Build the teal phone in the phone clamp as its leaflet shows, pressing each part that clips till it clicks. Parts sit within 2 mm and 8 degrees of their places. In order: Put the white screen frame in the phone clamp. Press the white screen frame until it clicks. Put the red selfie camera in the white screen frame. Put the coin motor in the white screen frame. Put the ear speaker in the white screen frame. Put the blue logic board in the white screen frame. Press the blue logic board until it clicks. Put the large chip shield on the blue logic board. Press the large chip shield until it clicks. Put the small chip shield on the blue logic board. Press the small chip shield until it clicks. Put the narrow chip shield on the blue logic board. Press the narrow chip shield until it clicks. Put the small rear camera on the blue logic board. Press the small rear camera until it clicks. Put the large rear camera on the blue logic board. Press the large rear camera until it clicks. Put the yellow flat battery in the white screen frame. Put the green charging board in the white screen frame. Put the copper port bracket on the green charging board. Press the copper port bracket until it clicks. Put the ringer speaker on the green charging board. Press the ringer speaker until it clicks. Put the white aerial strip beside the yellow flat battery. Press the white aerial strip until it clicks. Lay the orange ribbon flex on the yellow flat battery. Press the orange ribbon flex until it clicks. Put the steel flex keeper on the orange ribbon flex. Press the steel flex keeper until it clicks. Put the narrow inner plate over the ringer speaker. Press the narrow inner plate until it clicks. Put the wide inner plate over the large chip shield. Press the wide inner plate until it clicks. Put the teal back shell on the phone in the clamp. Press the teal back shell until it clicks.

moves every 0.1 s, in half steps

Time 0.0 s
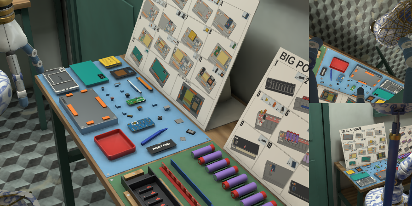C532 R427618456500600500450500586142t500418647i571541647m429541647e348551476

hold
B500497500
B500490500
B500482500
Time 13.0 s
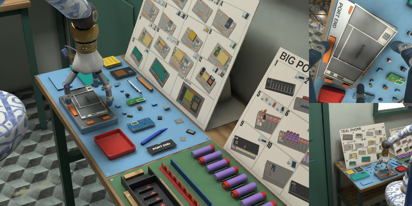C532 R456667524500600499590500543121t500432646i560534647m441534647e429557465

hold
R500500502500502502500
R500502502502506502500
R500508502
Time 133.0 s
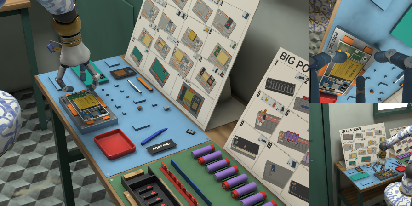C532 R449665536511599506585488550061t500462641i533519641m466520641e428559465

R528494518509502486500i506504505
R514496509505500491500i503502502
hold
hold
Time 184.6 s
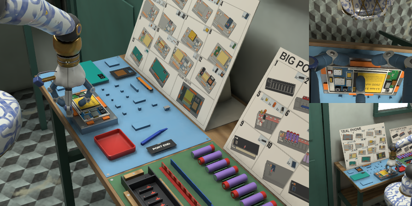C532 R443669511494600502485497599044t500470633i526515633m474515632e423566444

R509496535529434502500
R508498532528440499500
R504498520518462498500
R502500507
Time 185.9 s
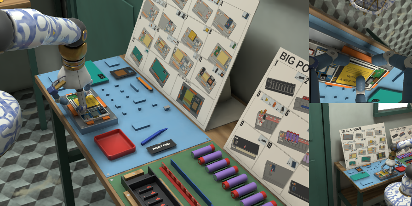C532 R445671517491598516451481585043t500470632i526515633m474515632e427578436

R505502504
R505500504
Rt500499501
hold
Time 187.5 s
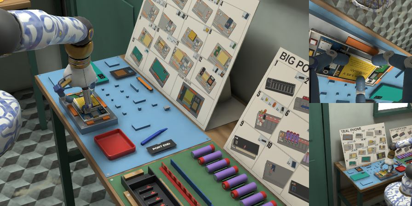C532 R449670519490598517451481585044t500469633i526515633m474515632e430580437

R498498499
hold
hold
R500496500t500504500i497498500m502499500
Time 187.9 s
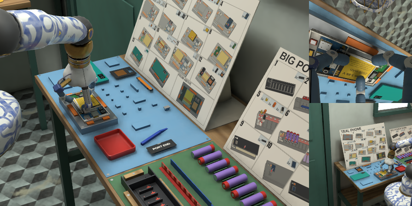C532 R448670519490598517451481585043t500470633i526515633m474515632e429580437

R500492500498500499500t500510500i493496500m507496500
R504494493494500498500t500513500i490494500m510494500
R510498482489500494500t500511500i490494500m510494500
R514500471484500490500t500499498i497498498m502498498
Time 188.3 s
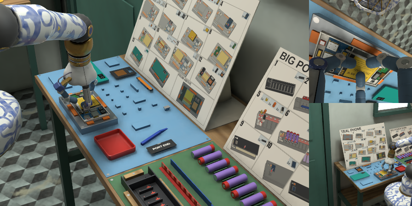C532 R450669516494599511451487586019t500484633i516509633m484509633e429577438

R517502463482500490500t500505495i489494492m510494493
R515502469484500492500t500501500i497499500m503498500
R512500479487500494500
R505500491493500496500t500499501i500500502m500500502
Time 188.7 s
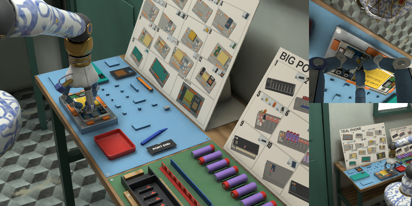C532 R453669510499600501450499587013t500484632i512507632m487507631e427573441

Rt500508495i489493492m511494493
Rt500502499i498498499m502499499
Rt500505498i494497496m506497496
Rt500494504i509505505m493505505
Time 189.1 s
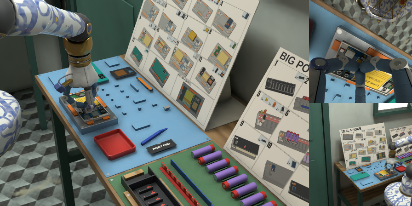C532 R453669510500600500450500587002t500489629i506503628m492504629e427572441

R496498505505500504500t500489503i513508504m488507504
R490498509511500506500t500484503i517510504m484510504
R482498515514500507500t500486502i514508502m487508501
R476498521516500508500
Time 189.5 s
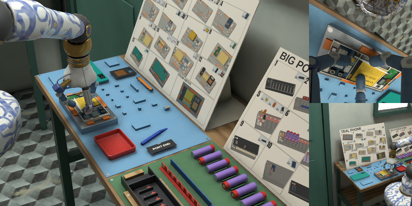C532 R450669513495600508450490586039t500472634i524513633m477514633e426574439

R481500519516500510500t500496500i504502500
R487500513514500509500t500499499
Rt500500499
hold
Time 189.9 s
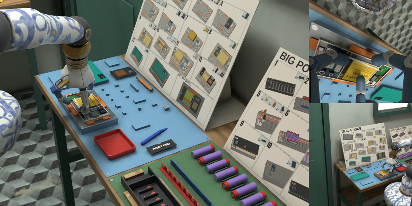C532 R448669516491598516451482585044t500470633i526515633m474515633e426578435

hold
hold
R498504499502500501500
R497508501
R498508499
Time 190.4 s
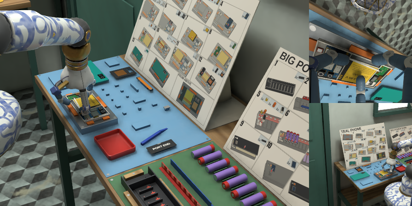C532 R447670516491598517451481585044t500470633i526515633m474515633e426579434

R500508500
R502504501
R505502504
R507502504
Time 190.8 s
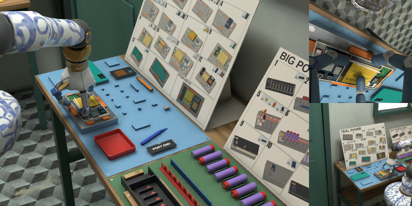C532 R448671516491598517451481585043t500470632i526515633m474515633e427579435

R507500504
R507500504
R508502503t500499501
hold
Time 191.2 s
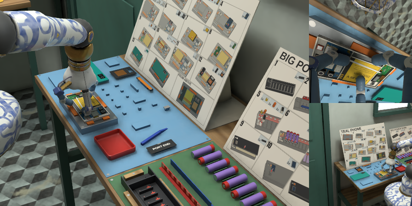C532 R449671517491598516451481585043t500471632i526515633m474515633e428579436

R502500501
hold
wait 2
R500498500t500498502
R500494500
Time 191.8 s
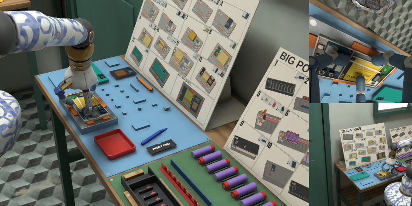C532 R449670517491598517451481585043t500470633i526515633m474515633e428579436

R500490500t500498501
R500490500t500504500i497499500m502498500
R501496496496502499500t500510499i492496500m507495500e499498502
R504500493493504496500t500512499i489494500m510494500
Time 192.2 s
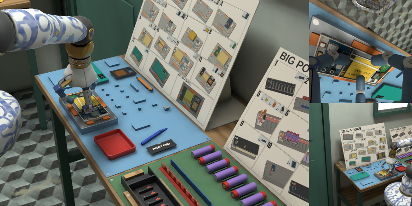C532 R450669516491598515451482586037t500473634i523513633m477513633e427579436

R508500488489504494500t500512499i489494500m511494500
R510500484487506494500t500501498i497498498m503498498
R510502482486506493500t500506495i490494492m511494492
R510502482486506493500t500501500i498499500m502499500
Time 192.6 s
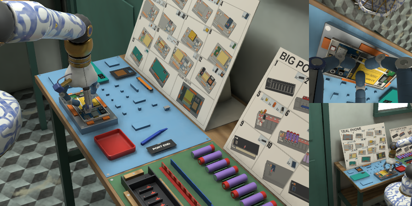C532 R451669513496600508454491588019t500482632i514508632m485508632e427574439

R508500488489504494500
R505500491491504495500t500499501i501501502m499501502
Rt500507496i490494493m510494493
R501500498498500499500t500501501i501500501m500500501
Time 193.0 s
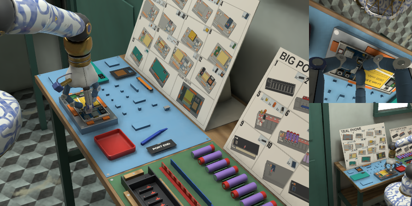C532 R453670511500600501457499590008t500486630i510506630m490506630e427571442

Rt500502500i497498499m503498499
Rt500498503i505503504m495503504
hold
R500504500
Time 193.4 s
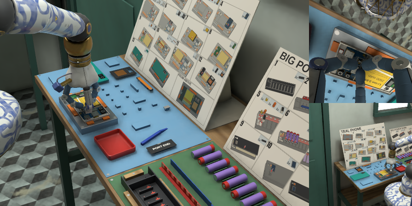C532 R453670510500600500457500590010t500486632i511506632m489506632e427571442

R500508500500498500500
R500508500
R501506498
hold
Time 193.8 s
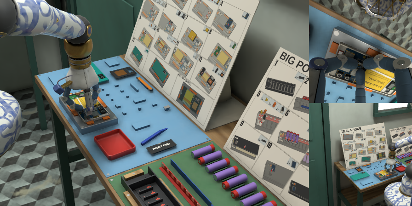C532 R453671510500600500456500590012t500486633i512507633m488507633e428572442

R500500500
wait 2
R502502501
R502506501
R500506500
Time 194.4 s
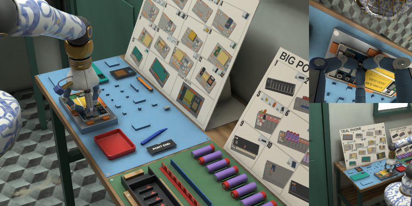C532 R453672510500600500456500590012t500486633i512507633m488507633e428572442

R500504500
hold
hold
Rt500503500i498499500m502499500
Rt500505500i496498500m504498500
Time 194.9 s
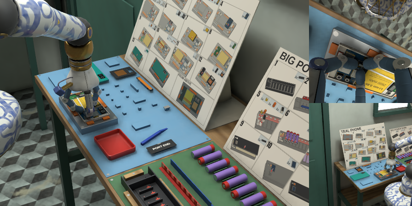C532 R453672510500600500456500590011t500486633i512507632m488507632e428573442

Rt500505500m504498500
Rt500505500i496498500m504498500
Rt500505500i496498500m504498500
Rt500504500i496498500m504498500
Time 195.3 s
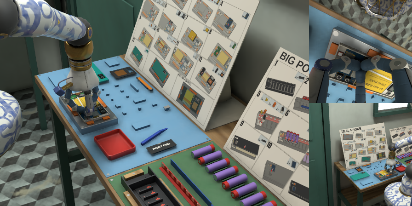C532 R453672510500600500456500590002t500492633i508505633m492505633e428573442

Rt500502498i498499498m503498498
Ri498499497m503498497
hold
hold
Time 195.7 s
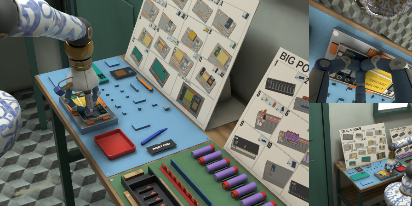C532 R454672510500600500456500590002t500492633i508505632m492505633e428573442

hold
R500496500
R500494500
R500492500
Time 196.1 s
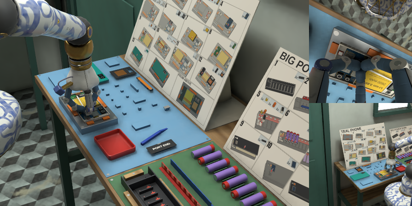C532 R453672510500600500456500590002t500492633i508505632m492505633e428572442

R498492499
R493494496500496500500
R487498494498492499500
R484500492498492499500
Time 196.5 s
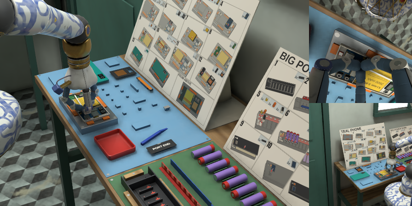C532 R452671509500600500453500588002t500492633i508505632m492505633e427571442

R484502492500492500500
R491500495500494500500
hold
hold
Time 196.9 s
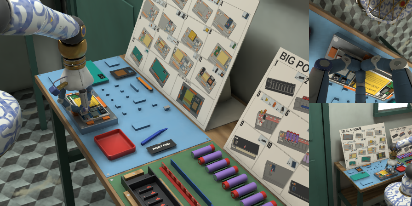C532 R450671508501600500450501586002t500492633i508505632m492505633e425571441

hold
R500504500
R500506500498500499500
R500506500
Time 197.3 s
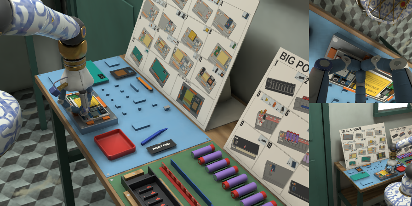C532 R450672508501600499450501586002t500492633i508505632m492505633e426571441

hold
hold
hold
Rt500501499i499500499m501499499
Rt500500501i499500500m501500500
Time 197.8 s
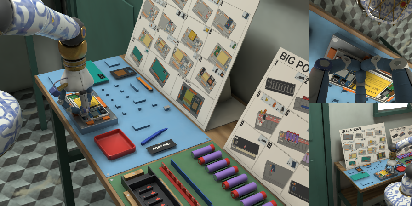C532 R450672508501600499450502586002t500492633i508505632m492505633e426571441

Rt500499500i501500500m499501500
Rt500498500i502501500m498501500
Rt500497500i503502500m497501500
Rt500496500
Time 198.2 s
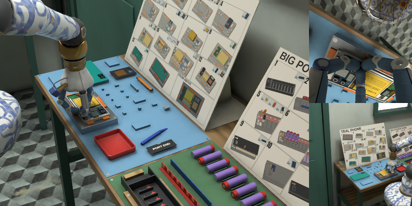C532 R450672508501600499450502586007t500490633i511506632m490506633e426571441

Ri501501500
hold
hold
R498494499
R498488499
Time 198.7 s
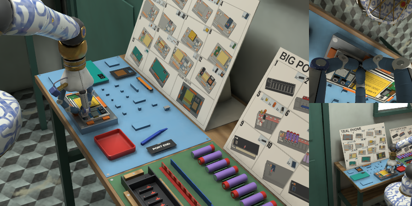C532 R450671508501600499450501586009t500487633i511507632m489506633e426571441

R500484500502500501500
R503486499
R500492500501500503500
hold
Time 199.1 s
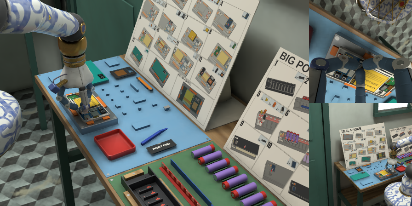C532 R450669508500600500450500586009t500487633i511507632m489506633e424570440

hold
R492504518504530495500t500503500i498499501m502499500
R484508539508558490500t500503498i498499499m503498498e503472535
R482508545508560490500t500507496i492495495m508495494e503470539
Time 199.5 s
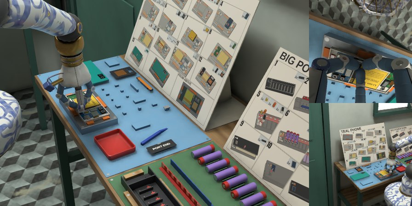C532 R448670513504600502469499595006t500489633i510506633m490505632e424567444

R485508537509552493500t500502499i498499499m502499499
R490504524508538496500t500503498i495497497m504498497
R493502514505524498500t500498502i502501502m498501503
R497508508m498501502
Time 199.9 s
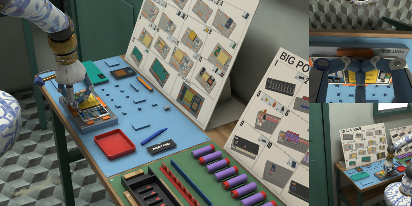C532 R446671519509599505499495600000t500492631i507504631m493504631e424562451

R499514504
R500514500500502500500
R500518500
R500516500i501500502
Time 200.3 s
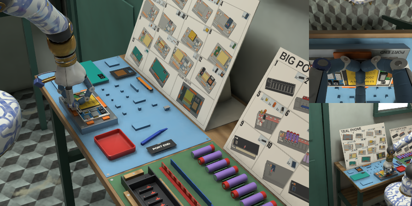C532 R446672519509599505501495600002t500491631i508505630m491505632e426563452

Rt500498502i502501502m501500499
Rt500500501i498498500m504498497
Rt500503499i494496497m508495494
R500510500t500507497i490494494m512493491
R501498498t500508497i489493493m512493491
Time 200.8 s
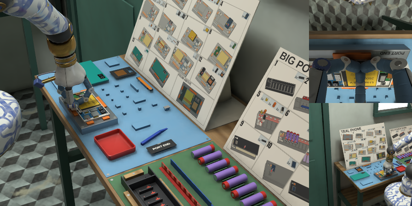C532 R445673519509599505501495600000t500492629i507504629m494503630e426563452

R503486499t500507497
R500478500t500503498i494496496m507496495
R505474504499502502500t500499501i500500499m500500499
R543476523496518511500t500492503i507504503m493505502
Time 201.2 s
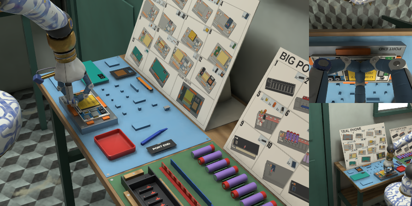C532 R446669519509600505501495600000t500492630i506504630m494503631e423561451

R575482541492532518500m493505502
R555490532493524514500
R515496512t500498500
R500498500501502498500
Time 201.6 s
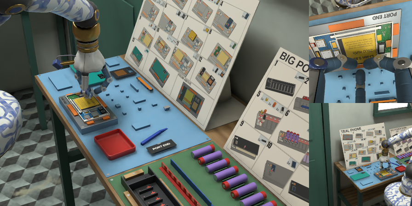C532 R456666525500600500517500599014t500485633i513507633m487508633e432565458

hold
R504500501500498500500
R518502510500488500500
R539504522500476500500
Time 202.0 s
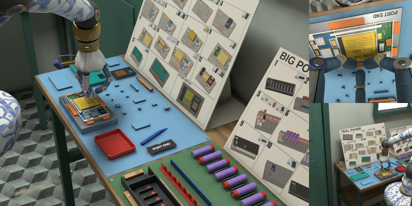C532 R458666526500600500514500599014t500485633i513507633m487508633e433567458

R567500540500466500500
R587494553501460498500
R595496556501458498500
R599500557501458498500
